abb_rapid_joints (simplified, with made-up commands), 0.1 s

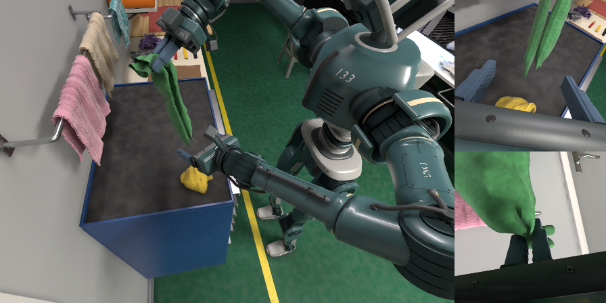R joints 122 31 -98 98 -101 48 -132, 570 -6 1347, 71 47 -52, -55 84 0, 7. L joints 120 51 -134 118 137 2 142, 496 79 1153, 49 -77 -42, -84 -54 0, 89. Torso joints 503. Base. Camera 506 489 1639, -14 -60 -79, -98 18 4
T_ROB_R: MoveAbsJ [121.6,30.5,-97.8,98.0,-101.0,48.5,-132.3], v10, fine, tool0;
T_ROB_R: g_MoveTo 6.9;
T_ROB_L: MoveAbsJ [119.8,50.7,-134.2,118.5,136.8,1.9,141.6], v10, fine, tool0;
T_ROB_L: g_MoveTo 88.5;
Set_torso [502.9];
Set_base [0.0,0.0,0.0];

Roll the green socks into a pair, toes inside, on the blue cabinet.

T_ROB_R: MoveAbsJ [121.6,30.6,-97.7,98.0,-101.0,48.4,-132.5], v10, fine, tool0;
T_ROB_R: g_MoveTo 6.5;
T_ROB_L: MoveAbsJ [121.4,45.3,-135.2,116.4,139.0,1.8,143.4], v300, fine, tool0;
T_ROB_L: g_MoveTo 85.5;
Set_base [-0.1,-0.2,0.0];
